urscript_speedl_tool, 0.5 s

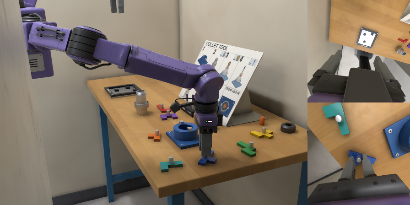R 135 435 843, 0 100 0, -2 0 100, 24. L -189 61 1683, 0 100 0, 45 0 -89, 94. Base. Camera 1333, -1 32 95, 100 4 0

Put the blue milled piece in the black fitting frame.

speedl(in_tool([0.000, -0.001, 0.008, 0.00, 0.00, 0.00]), a=5) # right
rq_move(191) # right
speedl(in_tool([0.000, 0.000, 0.000, 0.00, 0.00, 0.00]), a=5) # left
rq_move(0) # left
set_base([0.000, 0.000, 0.000])
